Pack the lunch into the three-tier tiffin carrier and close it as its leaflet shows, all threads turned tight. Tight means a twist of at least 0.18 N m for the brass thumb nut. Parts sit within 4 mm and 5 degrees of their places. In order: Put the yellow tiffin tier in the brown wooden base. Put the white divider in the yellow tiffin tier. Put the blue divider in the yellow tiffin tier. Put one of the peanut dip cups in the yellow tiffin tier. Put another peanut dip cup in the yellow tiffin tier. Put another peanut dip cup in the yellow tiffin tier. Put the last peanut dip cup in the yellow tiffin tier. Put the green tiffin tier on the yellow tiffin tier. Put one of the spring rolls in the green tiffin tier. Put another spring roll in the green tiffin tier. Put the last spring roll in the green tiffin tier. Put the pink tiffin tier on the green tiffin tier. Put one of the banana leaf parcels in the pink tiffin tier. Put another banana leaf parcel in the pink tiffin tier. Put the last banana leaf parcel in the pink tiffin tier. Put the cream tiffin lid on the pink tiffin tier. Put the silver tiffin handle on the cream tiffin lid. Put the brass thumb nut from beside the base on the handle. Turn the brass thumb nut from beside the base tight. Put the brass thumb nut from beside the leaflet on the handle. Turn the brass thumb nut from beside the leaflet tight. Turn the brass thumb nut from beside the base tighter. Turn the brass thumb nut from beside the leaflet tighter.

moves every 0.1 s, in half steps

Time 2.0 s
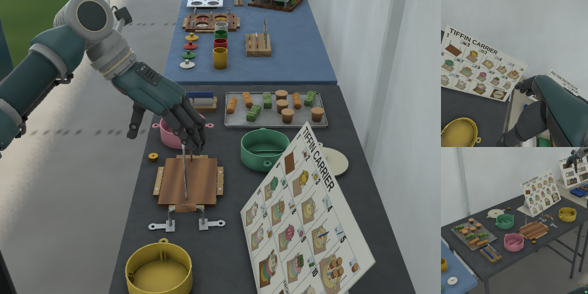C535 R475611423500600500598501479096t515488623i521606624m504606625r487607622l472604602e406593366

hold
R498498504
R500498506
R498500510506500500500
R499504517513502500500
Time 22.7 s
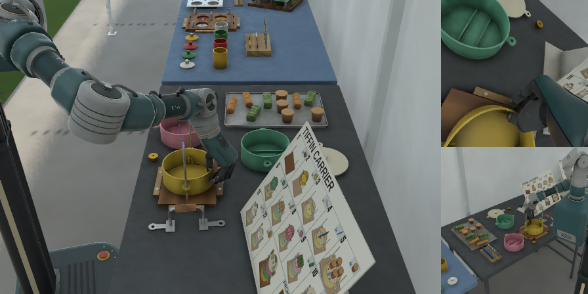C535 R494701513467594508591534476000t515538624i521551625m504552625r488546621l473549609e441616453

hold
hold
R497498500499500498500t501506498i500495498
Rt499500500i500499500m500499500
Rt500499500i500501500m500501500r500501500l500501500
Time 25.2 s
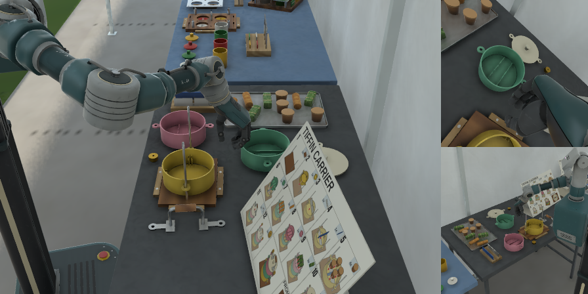C535 R503683532477597505597523509019t515530624i521564626m504564625r487564621l472566609e446612457

R479494568507468489500
R472498569505466488500
R467500570505466488500e511504517
R463502571505468488500e513504518
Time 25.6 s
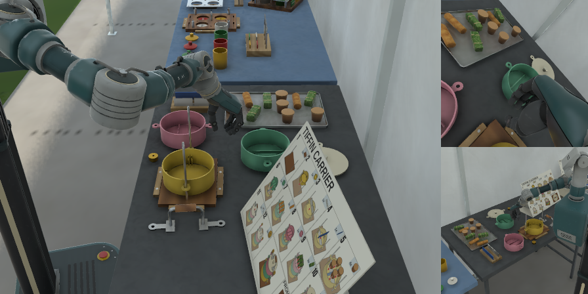C535 R497683546484599504593513534019t515530624i521564626m504564625r487564621l472566609e449614461

R459504572504468489500
R455506567502468490500
R457506563502468490500
R462504554504474492500
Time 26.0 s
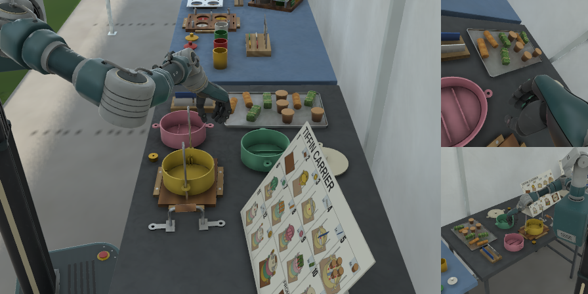C535 R489684560491600503583506555019t515530624i521564626m504564625r487564621l472566609e452616466

R471504540503482495500
R481502524500490497500
hold
hold
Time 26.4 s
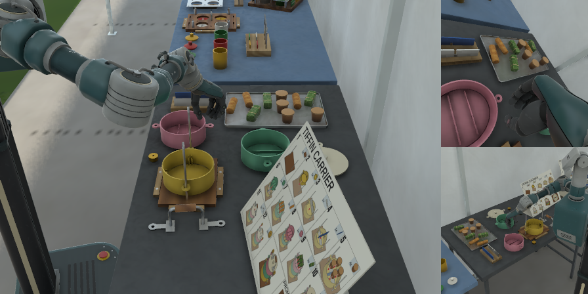C535 R486685564493600503580504560019t515530624i521564626m504564625r487564621l472566609e453618468

hold
Rt500498500i500502500
Rt500490502i500512502m500507501r501496498l500499499
Rt500475502i501523502m500521502r502482485l503487494
Rt500465500i502535500m501532502r503475465l506476479
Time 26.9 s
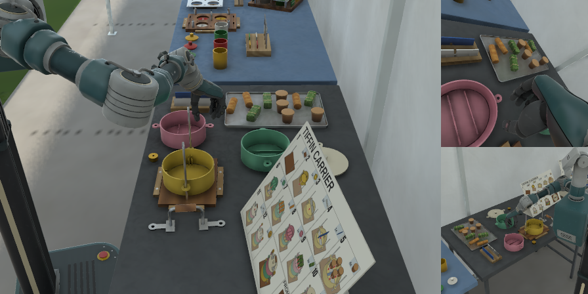C535 R486685564493600503580504560049t515515626i522580628m504576627r489552613l474559606e453618468

Rt500467497i502528498m502534499r502480455l507474462
Ri501519496m502524497r501494464l503486461
Rm501512498r500502482l500496474
Rr500501494l500501487
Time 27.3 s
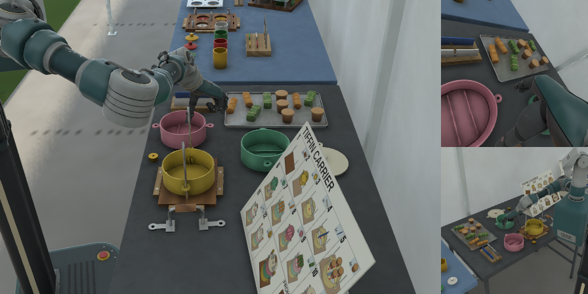C535 R486685564493600503580504560096t515488623i523605624m506606625r490540570l478539564e453618468

Rr500500498
R496500508502496499500t500505501i500491501m500494500r500500496
R494502521500490497500t500511501i500485501m500488499l501500499
R491504539500482494500t500512501i500485501m500489500e515500524
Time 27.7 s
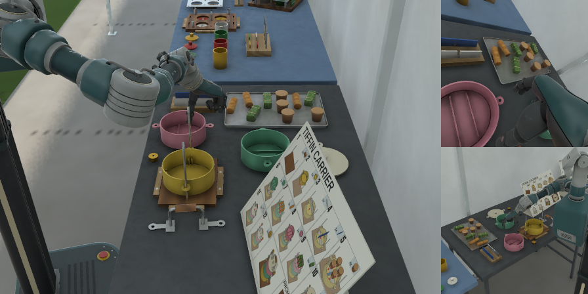C535 R485685567494600503577503564086t515495624i523594625m506598625r490540567l479539560e454618469

R488504557501474492500t500513500i500488500m500488500
R486506567499468490500t500512500i500488500m500488500
R484508571499464490500t500513500i500488500m500488500
R484508574498464488500t500513500i500488500m500488500
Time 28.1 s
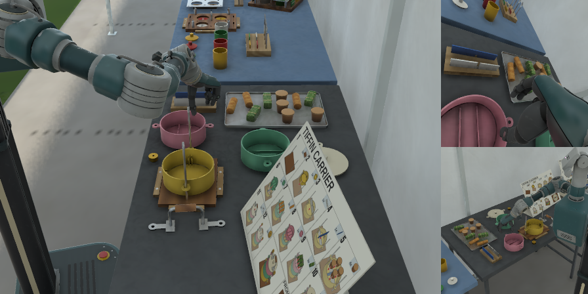C535 R483687581500600502559498581056t515510624i523579625m506584625r490540567l479539560e459619479

R485506575498464488500t500512500i500488500m500488500e525496560
R485506575497464490500t500510500i500488500m500488500
R484506574497464490500t500509500i500495500m500488500
R484508574497464490500t500509500i500495500m500495500
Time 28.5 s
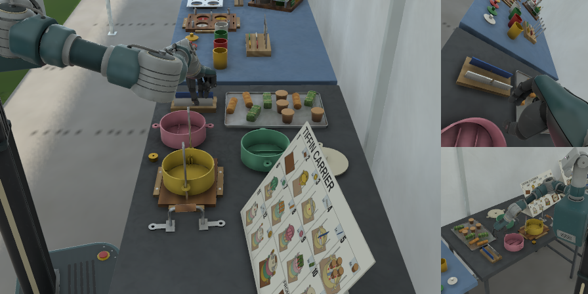C535 R481689597508600501535496594031t515523624i523568625m506569625r490540567l479539560e464619493

R486506573497464490500t500503500m500495500
R486506573495464491500t500503500
R485508568494466490500e511482575
R487504559495472491500t501507499i500496499m500497499r500500498l500501498
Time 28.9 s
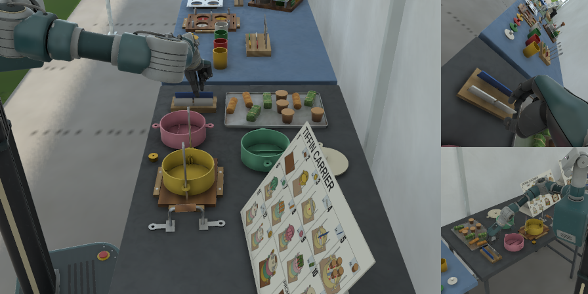C535 R478690612515599500510499600024t515526624i523565625m506566625r490540567l479539560e467616508

R489502543498480494500t500501500i500499500m500499500r500500499l500500499
R494502524499488496500t500505499i500498499m500497499r500500499l500500499
R496500508t500499500i500502500m500501500r500500501l500500501
Rt500499500
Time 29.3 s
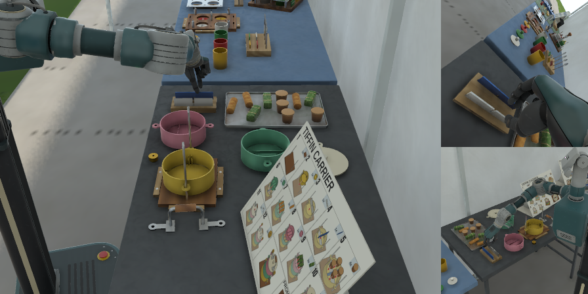C535 R478691616518598500502499600019t515530624i523564625m506564625r490540566l479539559e467615515

hold
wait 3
R496502501
hold
hold
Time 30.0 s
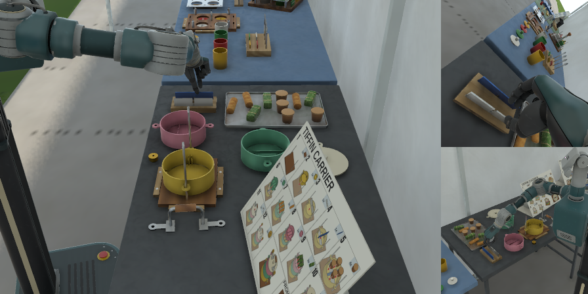C535 R478691616518598500502499600022t515528624i523565625m506566625r490540566l479539560e467615515

hold
R496512498498500501500
R496524495
R496534495
R496536495
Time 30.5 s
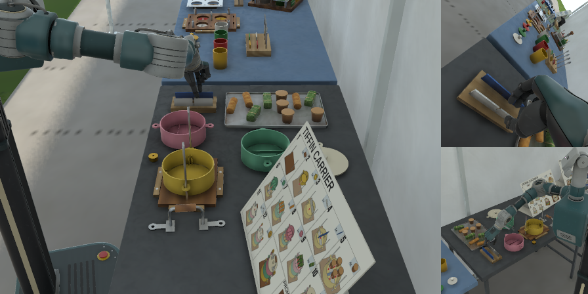C535 R477695615517599500502500600022t515528624i523565625m506566625r490540566l479539560e466618515

R497534497
R497528500
R496516501
hold
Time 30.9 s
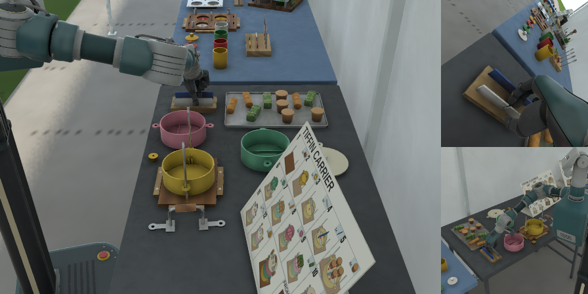C535 R477701615517599500502500600022t515528624i523565625m506566625r490540566l479539560e466622515

hold
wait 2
Rt500504500i500497500m500496500
hold
Ri500497500m500496500
